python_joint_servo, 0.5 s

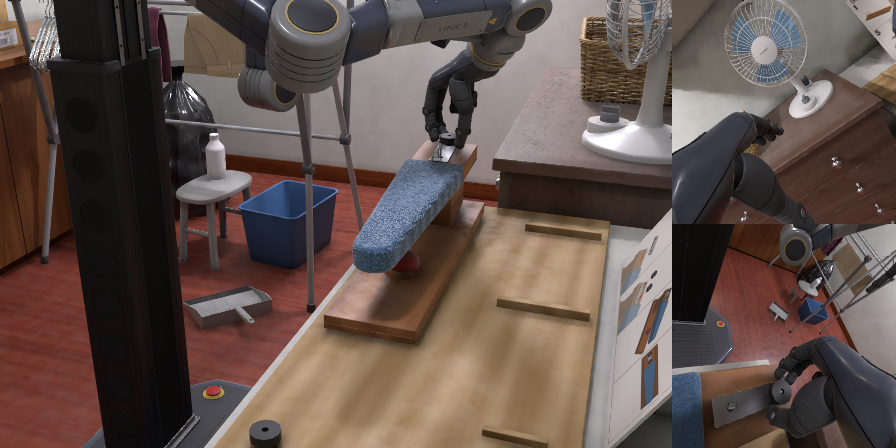R joints 2 65 -63 52 90 -97 -94, 462 37 145, 0 0 -100, -77 64 0, 33, tips 15 23 125, 24 70 126, 6 70 125, -10 41 66, -21 39 59. L joints 34 3 35 137 52 -103 -40, 323 357 243, 34 0 -94, -94 0 -34, 96, tips 15 12 123, 21 -106 124, 4 -106 125, -13 -107 122, -28 -104 102. Torso joints 640. Base. Camera 705 -1077 477, -33 86 -39, 93 36 -1
right.servo_j([0.040, 1.127, -1.100, 0.914, 1.577, -1.695, -1.636])
right.gripper.move(0.033)
right.move_thumb(0.015, 0.023, 0.125)
right.move_index(0.024, 0.070, 0.126)
right.move_middle(0.006, 0.070, 0.125)
right.move_ring(-0.010, 0.041, 0.066)
right.move_little(-0.021, 0.039, 0.059)
left.servo_j([0.599, 0.048, 0.606, 2.387, 0.908, -1.802, -0.696])
left.gripper.move(0.096)
left.move_thumb(0.015, 0.012, 0.123)
left.move_index(0.021, -0.106, 0.124)
left.move_middle(0.004, -0.106, 0.125)
left.move_ring(-0.013, -0.107, 0.122)
left.move_little(-0.028, -0.104, 0.102)
torso.move(0.640)
base.move(0.000, 0.000, 0.000)

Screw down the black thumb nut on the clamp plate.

right.servo_j([-0.119, 1.227, -1.157, 0.676, 1.607, -1.859, -2.027])
left.servo_j([0.599, 0.046, 0.606, 2.386, 0.909, -1.801, -0.697])
